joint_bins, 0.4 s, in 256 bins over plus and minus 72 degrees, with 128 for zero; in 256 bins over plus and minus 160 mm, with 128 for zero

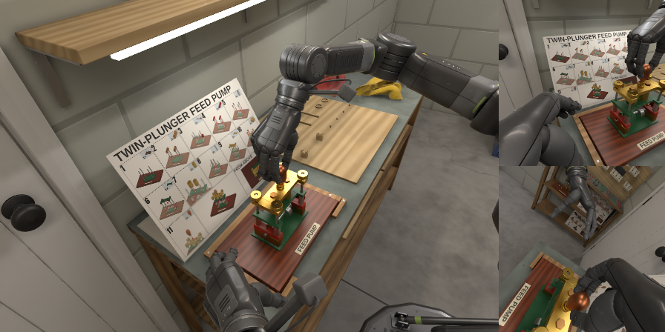R joints 110 39 -84 94 107 -67 -11, 522 -81 195, 0 0 -100, 39 92 -1, 20, tips 14 29 124, 24 65 125, 6 64 125, -9 40 62, -21 39 56. L joints 83 60 -67 106 105 -45 20, 519 138 152, -13 -60 -79, -89 43 -18, 96, tips 15 12 123, 21 -106 124, 4 -106 125, -13 -107 122, -28 -104 102. Torso joints 193. Base. Camera 426 362 610, 26 -71 -65, -96 -28 -8

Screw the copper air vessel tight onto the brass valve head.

146 123 111 147 89 118 229 14 128 126 128 128 128 128 128 128 128 127 128 126 128 129 127 129 128 128 128 128 127 129 255 128 128 128 128 128 128 128 128 128 128 128 128 128 128 128 125 128 128 128
